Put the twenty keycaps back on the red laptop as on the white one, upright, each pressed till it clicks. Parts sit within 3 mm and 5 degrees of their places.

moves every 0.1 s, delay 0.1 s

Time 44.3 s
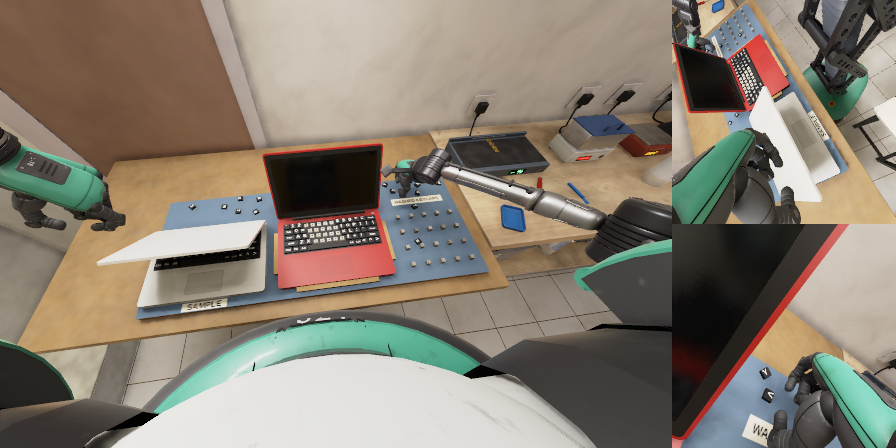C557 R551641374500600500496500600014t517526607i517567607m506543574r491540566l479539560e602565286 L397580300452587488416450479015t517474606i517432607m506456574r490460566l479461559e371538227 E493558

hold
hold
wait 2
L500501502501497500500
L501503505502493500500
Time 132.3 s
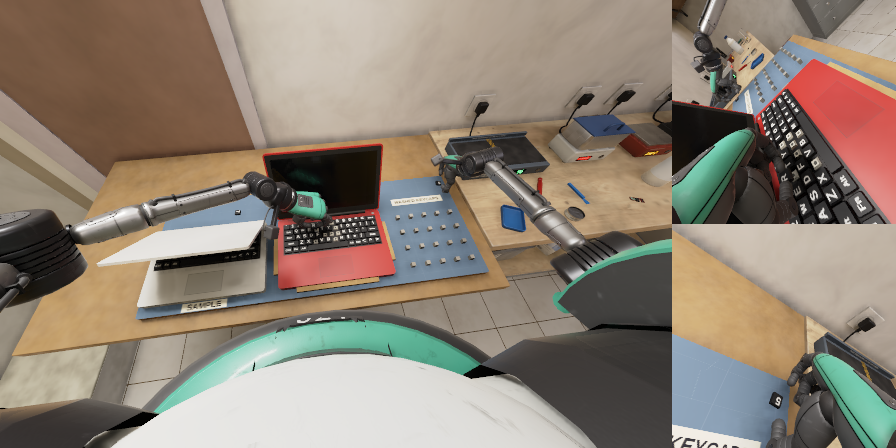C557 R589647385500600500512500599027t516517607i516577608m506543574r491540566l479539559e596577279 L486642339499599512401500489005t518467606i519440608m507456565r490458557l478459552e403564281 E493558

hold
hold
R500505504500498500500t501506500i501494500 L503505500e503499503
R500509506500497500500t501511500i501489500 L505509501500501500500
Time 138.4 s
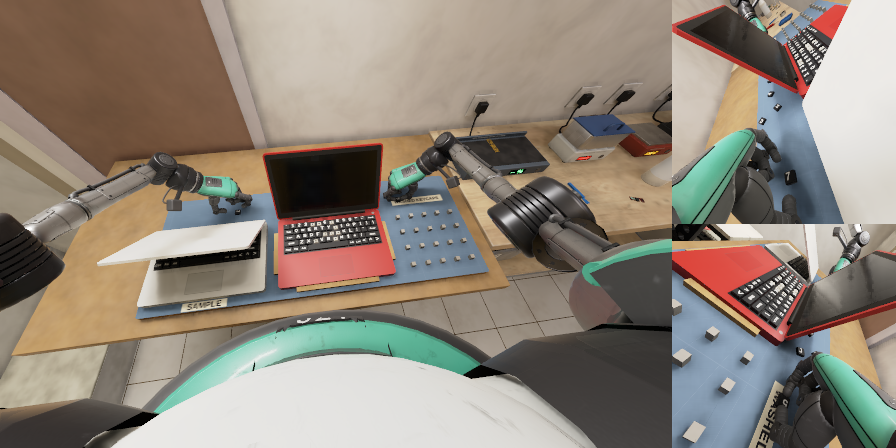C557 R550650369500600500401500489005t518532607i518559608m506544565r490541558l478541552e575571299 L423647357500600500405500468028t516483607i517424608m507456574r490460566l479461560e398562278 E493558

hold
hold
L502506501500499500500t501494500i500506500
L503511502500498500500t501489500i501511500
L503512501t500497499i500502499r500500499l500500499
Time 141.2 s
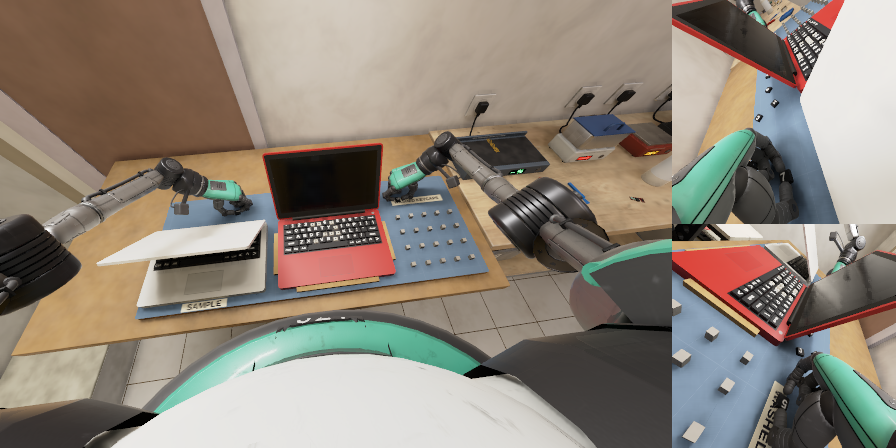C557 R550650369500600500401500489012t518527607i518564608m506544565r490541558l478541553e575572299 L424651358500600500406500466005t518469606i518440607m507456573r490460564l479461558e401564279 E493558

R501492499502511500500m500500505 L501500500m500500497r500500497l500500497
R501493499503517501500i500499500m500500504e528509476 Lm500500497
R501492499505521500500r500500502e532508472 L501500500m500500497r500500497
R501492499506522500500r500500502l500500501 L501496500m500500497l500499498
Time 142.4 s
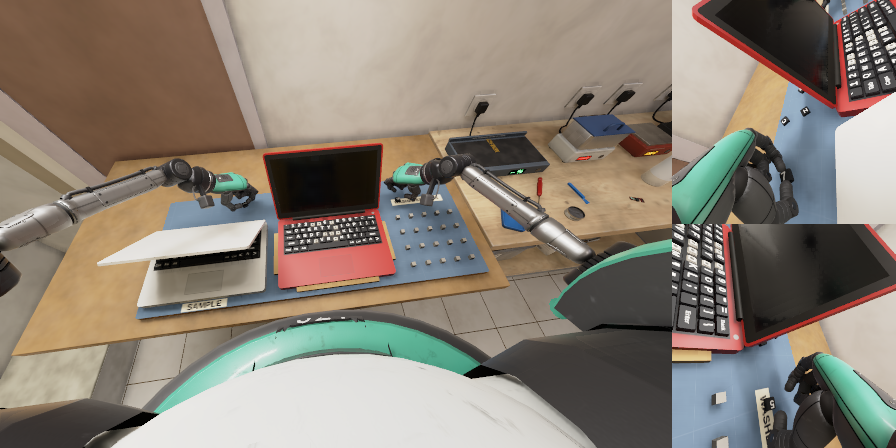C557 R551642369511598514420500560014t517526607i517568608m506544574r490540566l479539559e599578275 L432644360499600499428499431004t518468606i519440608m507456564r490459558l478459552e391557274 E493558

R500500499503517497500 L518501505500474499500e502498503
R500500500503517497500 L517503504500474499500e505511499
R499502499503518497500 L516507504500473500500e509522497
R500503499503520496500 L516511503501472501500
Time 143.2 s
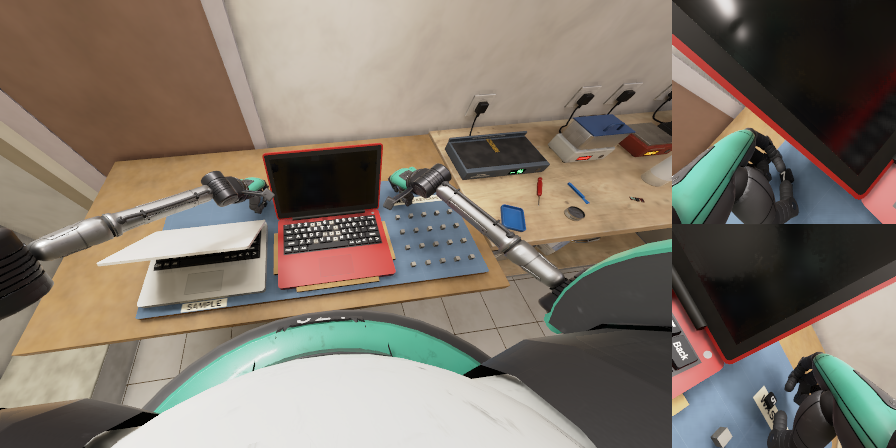C557 R552644368527596511461500592014t517526607i517568608m506544574r490540566l479539559e592587269 L444648363500600500484500401005t518467606i519440608m507455564r490457557l478459552e396564274 E493558

R500503499501510497500 L499506499
L500502500
hold
hold
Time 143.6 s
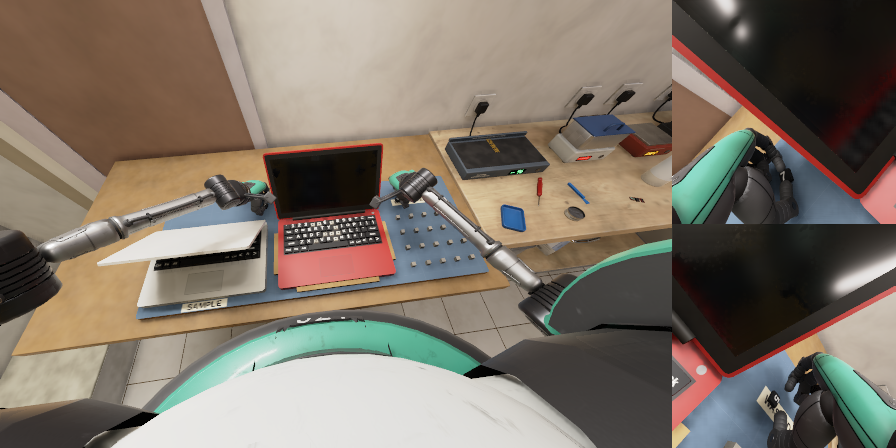C557 R552646368532595508475500597014t517526607i517568608m506544574r490540566l479539559e587590268 L444651363500600500484500401005t518467606i519440608m507455564r490457557l478459552e397565275 E493558

R500501501i500499500
R500506504500498500500t500501499
R500510506500497500500t500503499i500497499m500500499r500500499l500500499
R501511505t500502500i500498500m500500501r500500501l500500501
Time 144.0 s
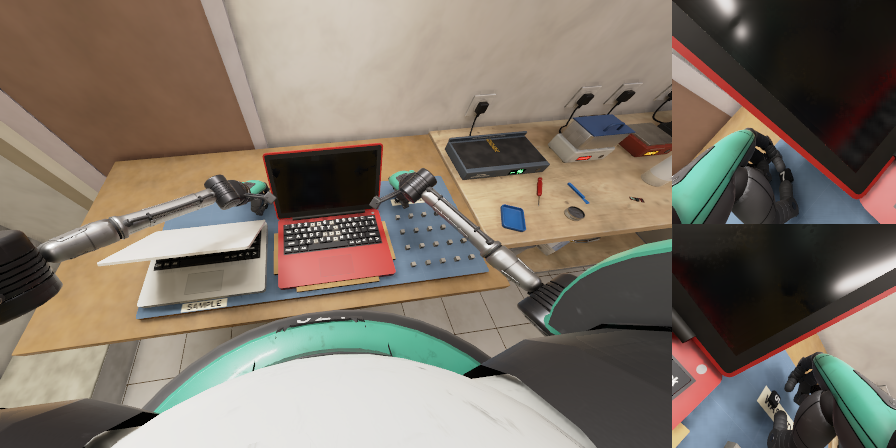C557 R552647368532594509474500597014t517526607i517567608m506544574r490540566l479539559e587590269 L444651363500600500484500401005t518467606i519440608m507455564r490457557l478459552e397565275 E493558

R501509502500499500500t500501500i500498500m500500501r501500500l501500500
Rt501503499i501497499m500500498r500500498l501501499
Rt500499500i500499500m499500500r500500499l501500500
Rt500501499i500497499m500500499l500500499
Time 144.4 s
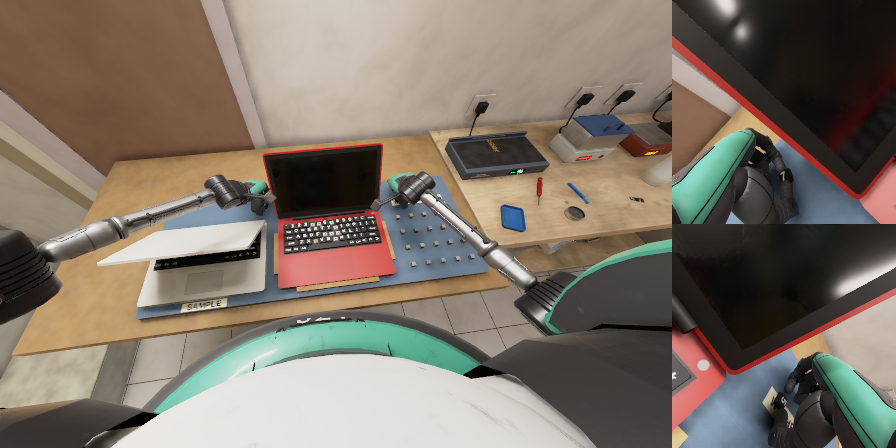C557 R552650370531594509472500596010t517529606i518565608m506544574r490540566l479539559e586590269 L444651363500600500484500401005t518467606i519440608m507455564r490457557l478459552e397565275 E493558

Rt500502499i500496499m500500497r500500497l500500498
Rt500503499r500500497
R499500501t500503500m500500497r500500497l501500497 Lt499499500i500502499
Rt500503500i500498500m500500497r500500497l501501498 L500500500t500499500i500501500
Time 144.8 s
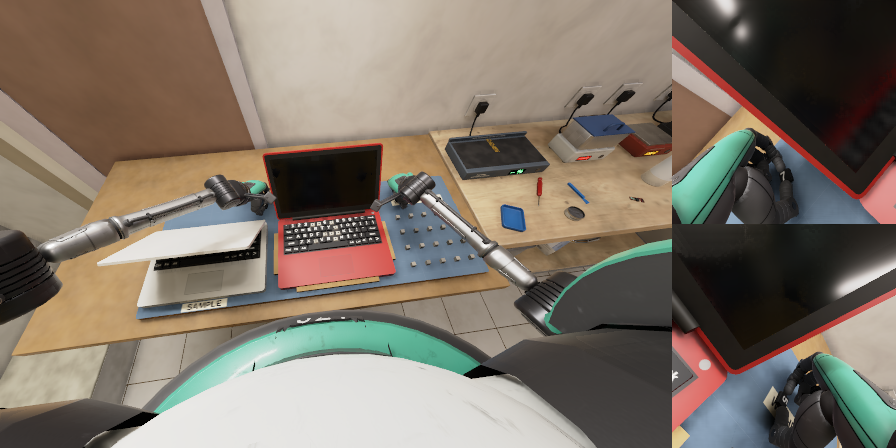C557 R552650369531594509472500596006t517531605i518561607m506544571r490540563l479539557e586590269 L444651363500600500484500401005t518467606i519440608m507455564r490457557l478459552e397565275 E493558

Rt500503501i500497501m500500504r500500504l500500503 Lt500501500i500499500
R499500500t500499500i500500501 Lt500502500i500498500
Rt501502499i501498499m500500503r500500502l500500502 Lt500503500i500497500
Rm500500497r500500497l500500497 Lt500504500i500496500
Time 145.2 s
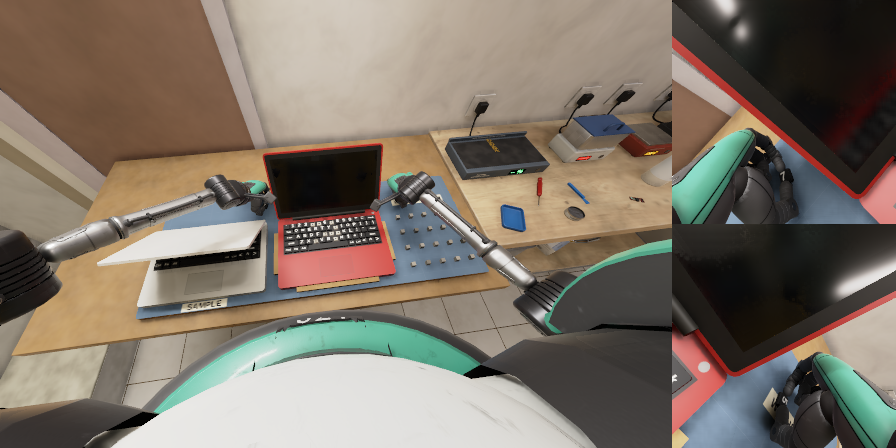C557 R552650370531594509472500596004t517532606i518560608m506543572r490540565l479539558e586590269 L444651363500600500484500401006t518468606i518439608m507455564r490457557l478459552e397565275 E493558

Rt500504499i500497499m500500497r500500497l501500497 L500497500t500505500i499492500m500501504r500500502l500501502
Rm500500497r500500497 L500492500t500503500i499492500m500501507r500500504l500501504
Ri500496499m500500497r500500497l501501498 L499489501500503500500i499496500m500501507r500502506l500501503
Rm500500497l500500498 L499490501500508501500i499500500m500500505r500501504l501502503
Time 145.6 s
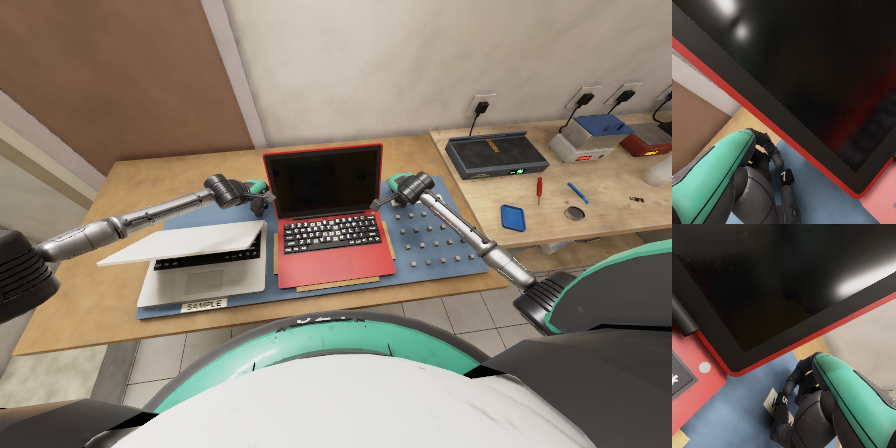C557 R552650370531595509472500596004t517532606i518560607m506543570r490540562l479539556e585590269 L444650363500600500484500401014t518474606i518432608m507456568r490457559l478460554e396565274 E493558

R500498500m500500497r500501497l500500498 L498492501501515503500m499500503l501501503
R500494500m500500497l500501498 L497491501501521504500r500500502
R501487494500497500500 L497491501501524505500i500501500m500500502r500500502
R502481483500491500500 L497491501502525505500t499500500m500500501l500500502
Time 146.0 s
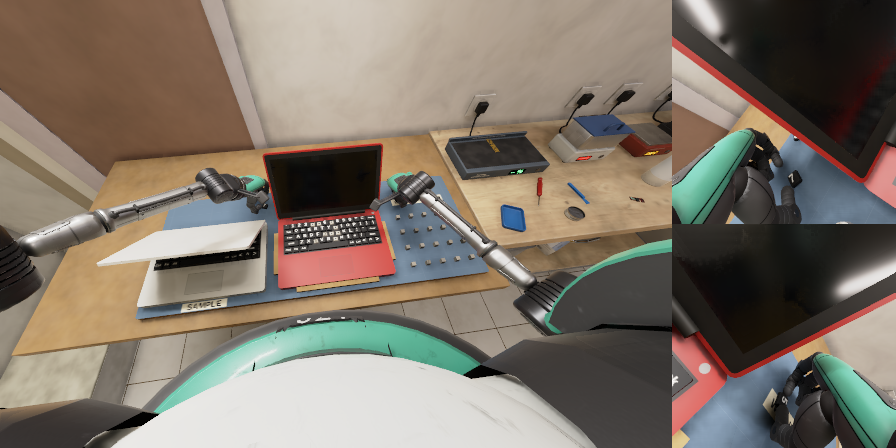C557 R552649369531595509472500596004t517532606i518560608m506544566r491541559l479540553e586590269 L443646363496600501466500406015t518474606i517432608m506456573r490459563l479461558e394560275 E493558

R501476468500483500500m500501499r499501499 L498493500502525504500r500501501e498484506
R499473456500476500500 L497495500503525504500r500501501e499488505
R489475452499471500500 L497496500504526504500r500501501
R475482456499469500500 L498499499504526504500
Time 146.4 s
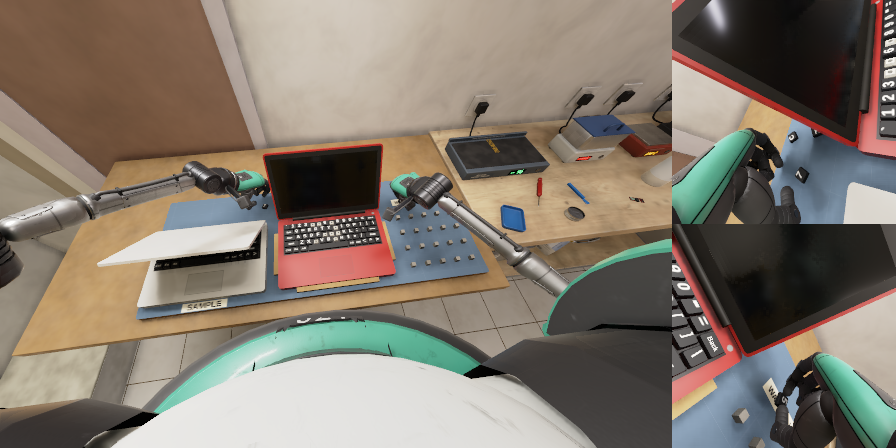C557 R552641359529594516453500588004t517532607i518560608m506544564r490541558l479541553e599585262 L442643364491599507436500423014t517474606i517432608m506456574r490459565l479461559e393555277 E493558

R459489467499468500500 L497499500504526503500
R448495479499469500500 L497500501504526503500
R441498488499470501500 L497501501504526502500
R438501492499471501500 L498501501504525502500
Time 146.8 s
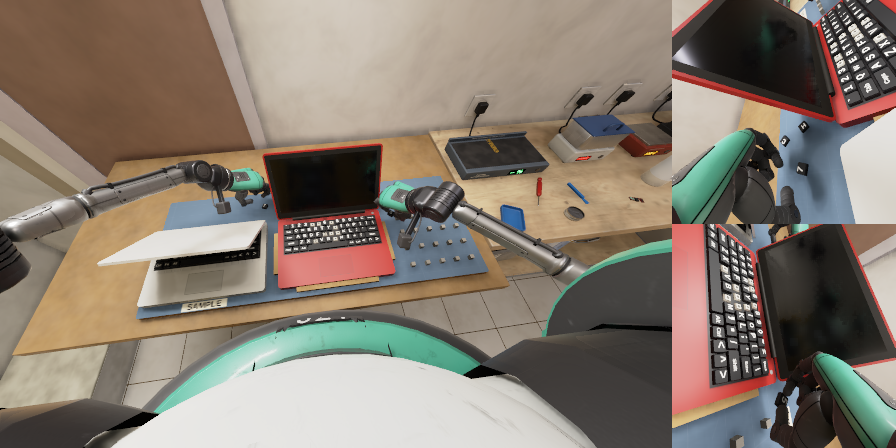C557 R537635345520594526420501560005t517532607i518560608m506544564r490541558l479541553e606577261 L440643364491598516413500450014t517474606i517432608m506456574r490460566l479461559e394557277 E493558

R438503493500471501500 L499502500505525502500
R438504495500471500500 L501502499505526502500
R440505497500473500500 L503504498505525501500
R442507500500475501500 L506506498505524500500
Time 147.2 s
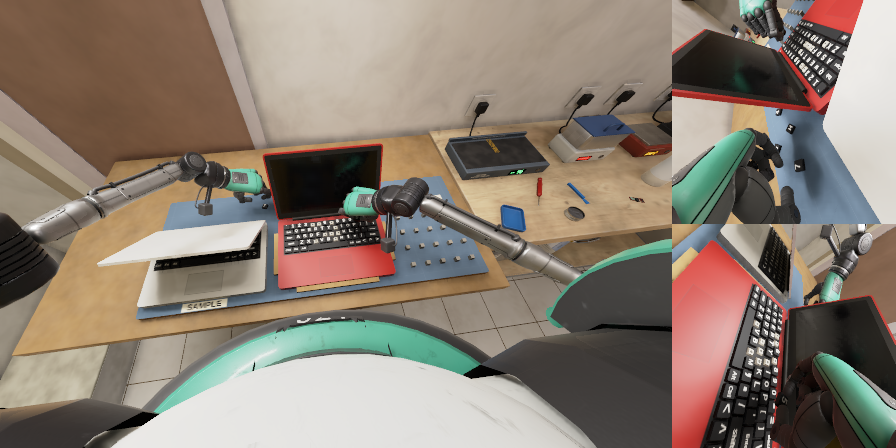C557 R512636342508595532403501524005t517532607i518560608m506544564r490541558l479541553e597581272 L440644365496597525401500483014t517474606i517432608m506456574r490460566l479461559e398562278 E493558

R450510502500478501500 L508507498505520500500
R461510504500483501500 L509506498504516500500
R475508504500489500500 L506504499502511500500e509500507
L503501499
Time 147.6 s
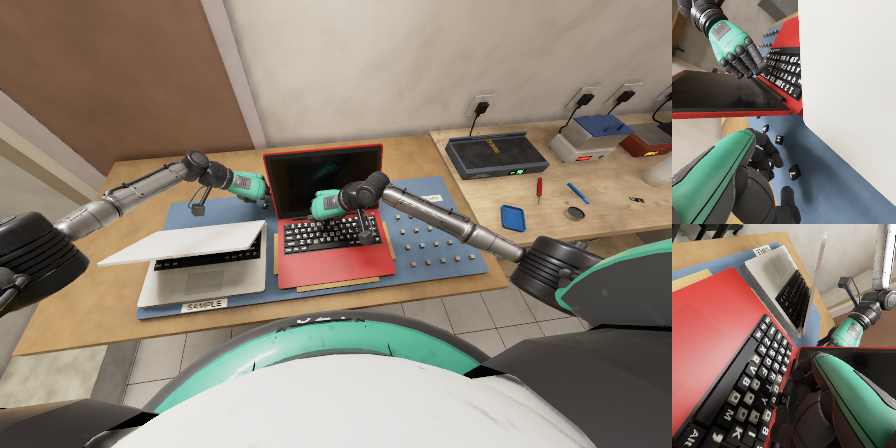C557 R493640343499595533400500496005t517532607i518560608m506544564r490541558l479541553e583584283 L443646364503595531400501509014t517474606i517432608m506456574r490460566l479461559e403565280 E493558

R497501500
L500500499500500501500
hold
hold
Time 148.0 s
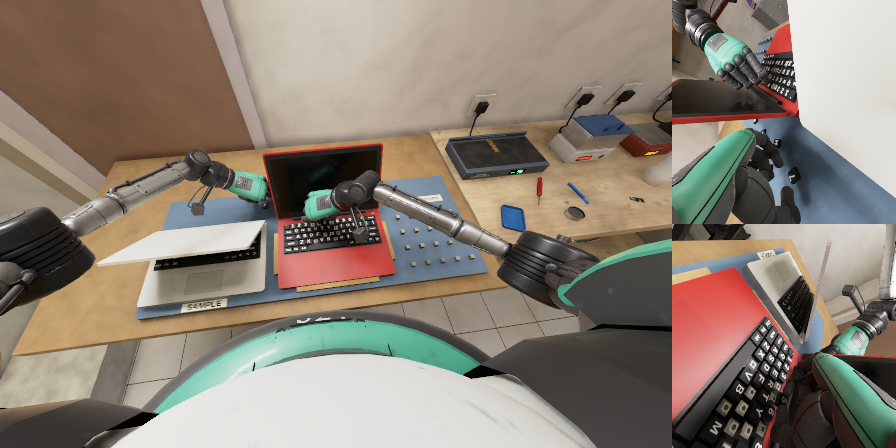C557 R488641344497595532401500489005t517532607i518560608m506544564r490541558l479541553e580584284 L444646364505595532401500516014t517474606i517432608m506456574r490460566l479461559e404564282 E493558

R498504500500498500500 L503504500t500497500i500503500
R496508501500497500500 L506509500500499500500t500498499i500502499
R496509501 L505511500t501496499i501504499m500500497r500500498l501499498
R498506500 L502508500t500501500i500501500m500500501r500500501l500499500
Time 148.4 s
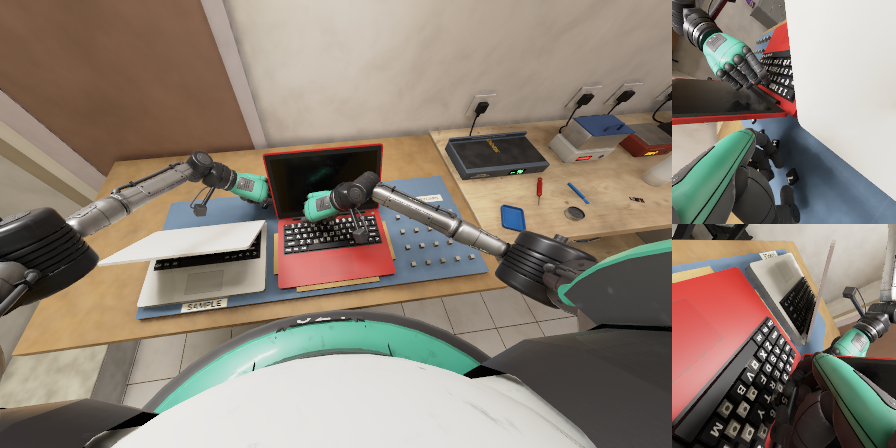C557 R488643344496595532401500487005t517532607i518560608m506544564r490541558l479541553e579584285 L445648364505595532401500516012t517472606i517434608m506456574r490460566l479461559e405565282 E493558

R500503500 L500504500t500499500i500502500m500500499r500500499l500500499
Lt500500501m500500502r500500501l500500501
R500500500 Lt500499500
Lt501497499i501504499m500500498r500500498l500500499
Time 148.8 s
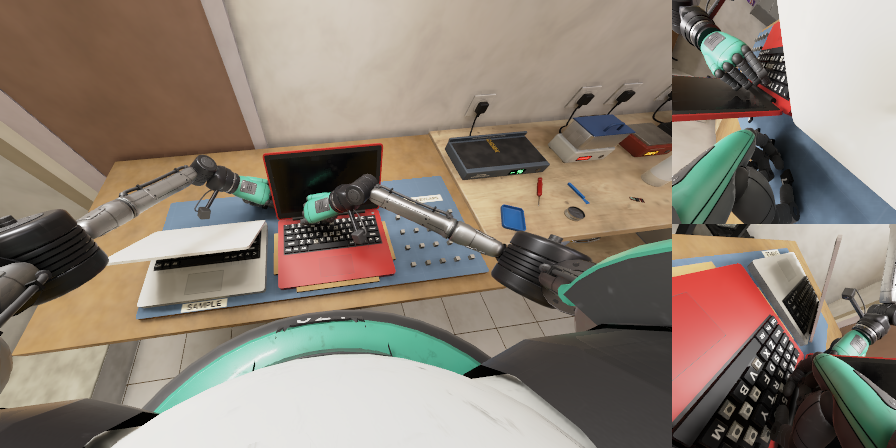C557 R487644344496595532401500487005t517532607i518560608m506544564r490541558l479541553e578585285 L446651364505595532401500515009t517471606i518436608m506457573r490460565l479461559e407566282 E493558

Lt500499500i500500501m500500501r500500501l500500501
Rt500502499i500498499 Lt500496500i500504500m500500501r500500501
R500499500t501500500i500499500 Li500504501
Rt500499500i500501500 Lt500496500i500505500
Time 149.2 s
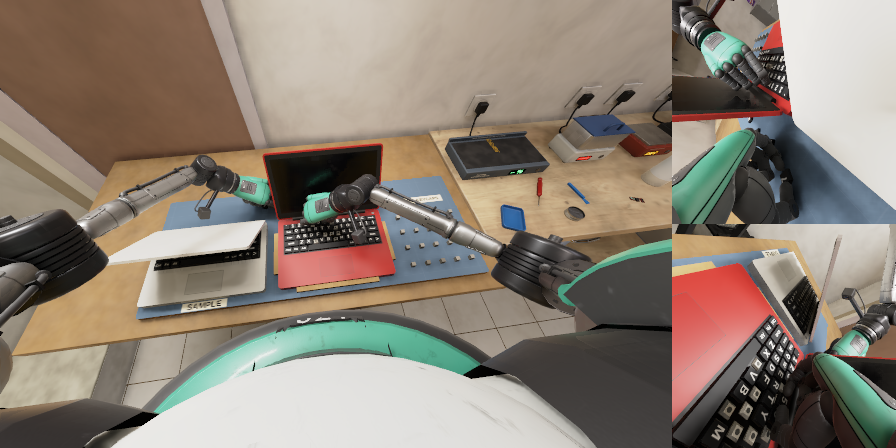C557 R487644344496595532401500487005t517532607i518560608m506544564r490541558l479541553e578585285 L446650364505595532401500515005t517468606i518438608m506457574r490460566l478461560e407566282 E493558

Rt500498500i500502500 Lt500499500i500503500
Rt500497500i500503500 Lt500499499i500502498m500500499r500500499l501500499
Rt499493500i499507500m500499504r500500502l500499502 Lt501498498i501504497m500500497r500500497l501500497
R501498500t499489500i499512500m500500506l501498503
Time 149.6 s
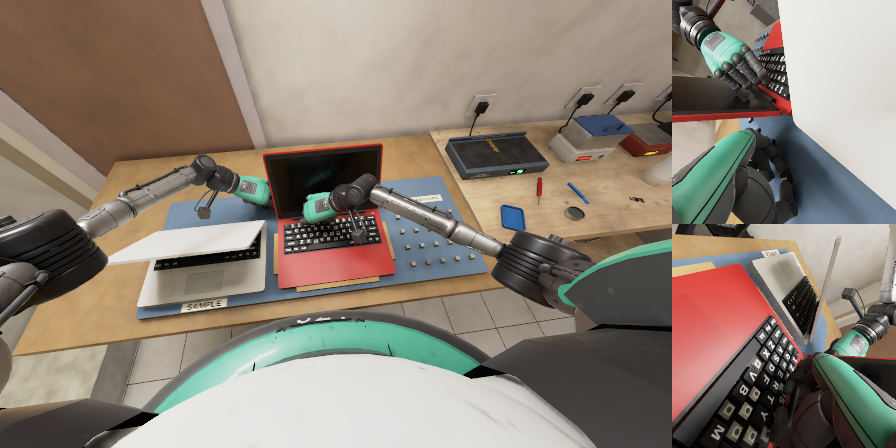C557 R487644344496595532401500487008t518530607i518562608m506544564r490541558l479541553e578585285 L446650364505595532401500515004t517468607i518440608m506457574r490460566l479461560e407566283 E493558

R502497500t498488502i498513500m500499507r500499506l500499505 Lt501496498i501505498m500500497r500500497
R505496500500500498500t499492500m500500506l500499504 Lt500497499i500504499m500500497r500500497l500500497
R509495501500500496500r500499505l500500504 Lt500498499i500503499m500500497r500500497
R512495501501500494500r500500502 L500498500r500499498l500499498
